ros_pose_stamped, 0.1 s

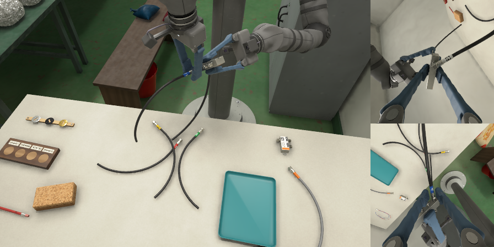R 663 -76 262, -10 9 -99, -65 -76 0, 18. L 647 -29 278, 75 -65 12, 51 45 -73, 16. Camera 1228 13 753, -61 -13 -78, -16 99 -4
right_pose: {position: {x: 0.6627, y: -0.0757, z: 0.2617}, orientation: {x: -0.935, y: 0.349, z: 0.063, w: 0.023}}
right_gripper: {position: 0.0180}
left_pose: {position: {x: 0.6475, y: -0.0294, z: 0.2783}, orientation: {x: -0.037, y: 0.661, z: -0.523, w: 0.536}}
left_gripper: {position: 0.0164}

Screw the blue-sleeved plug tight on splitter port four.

right_pose: {position: {x: 0.6626, y: -0.0757, z: 0.2617}, orientation: {x: -0.935, y: 0.348, z: 0.062, w: 0.022}}
right_gripper: {position: 0.0070}
left_pose: {position: {x: 0.6475, y: -0.0300, z: 0.2788}, orientation: {x: -0.037, y: 0.660, z: -0.523, w: 0.537}}
left_gripper: {position: 0.0002}
